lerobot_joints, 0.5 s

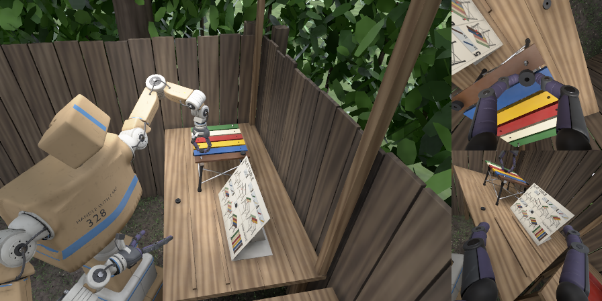R joints 21 39 -38 141 -41 -17 126, 274 2 292, 23 95 -22, 91 -13 39, 126, tips 0 -74 146, 0 74 147. L joints 24 118 -30 112 -76 22 102, 203 576 266, 0 0 -100, -100 0 0, 24, tips 0 21 146, 0 -20 146. Torso joints 505. Base. Camera 725 -501 1151, -27 75 -60, 94 34 1
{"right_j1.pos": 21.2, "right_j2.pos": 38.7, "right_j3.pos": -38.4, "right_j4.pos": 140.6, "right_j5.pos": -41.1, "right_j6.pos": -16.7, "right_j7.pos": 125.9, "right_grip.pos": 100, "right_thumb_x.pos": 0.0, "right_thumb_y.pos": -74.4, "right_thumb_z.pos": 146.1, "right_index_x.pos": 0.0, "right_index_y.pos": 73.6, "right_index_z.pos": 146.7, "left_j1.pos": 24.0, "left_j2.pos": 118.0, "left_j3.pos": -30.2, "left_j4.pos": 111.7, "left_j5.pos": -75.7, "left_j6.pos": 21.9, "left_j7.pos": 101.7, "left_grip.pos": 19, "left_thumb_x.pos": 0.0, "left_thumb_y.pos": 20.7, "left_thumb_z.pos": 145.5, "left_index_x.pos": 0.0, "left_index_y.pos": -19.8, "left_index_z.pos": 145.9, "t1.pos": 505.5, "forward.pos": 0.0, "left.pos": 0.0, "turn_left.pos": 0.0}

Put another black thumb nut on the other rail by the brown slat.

{"right_j1.pos": 21.2, "right_j2.pos": 38.7, "right_j3.pos": -38.3, "right_j4.pos": 140.6, "right_j5.pos": -41.1, "right_j6.pos": -16.7, "right_j7.pos": 125.9, "right_grip.pos": 100, "right_thumb_x.pos": 0.0, "right_thumb_y.pos": -74.4, "right_thumb_z.pos": 146.1, "right_index_x.pos": 0.0, "right_index_y.pos": 73.6, "right_index_z.pos": 146.8, "left_j1.pos": 24.2, "left_j2.pos": 117.9, "left_j3.pos": -30.1, "left_j4.pos": 112.3, "left_j5.pos": -75.8, "left_j6.pos": 21.7, "left_j7.pos": 102.4, "left_grip.pos": 7, "left_thumb_x.pos": 0.0, "left_thumb_y.pos": 11.5, "left_thumb_z.pos": 142.0, "left_index_x.pos": 0.0, "left_index_y.pos": -4.8, "left_index_z.pos": 140.8, "t1.pos": 505.5, "forward.pos": 0.0, "left.pos": -0.1, "turn_left.pos": 0.0}
